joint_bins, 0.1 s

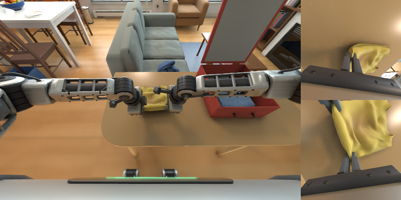R joints 73 37 -102 112 -124 65 -7, 405 -86 50, 23 15 -96, 97 0 24, 7. L joints 65 32 -93 111 52 -69 -7, 396 43 50, 23 -21 -95, 97 0 24, 7. Torso joints 432. Base. Head 0 54. Camera 113 0 515, 58 0 -81, 0 -100 0

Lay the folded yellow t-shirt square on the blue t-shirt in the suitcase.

132 129 131 130 131 131 127 12 132 128 131 129 133 125 127 11 128 128 128 128 128 128
